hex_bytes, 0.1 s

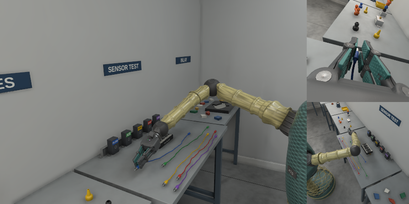R -88 499 900, -48 39 -78, -85 0 53, 13. Base. Camera 590, -1 23 97, 100 4 0

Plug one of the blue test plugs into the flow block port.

8A181175780378480CFF0800800800
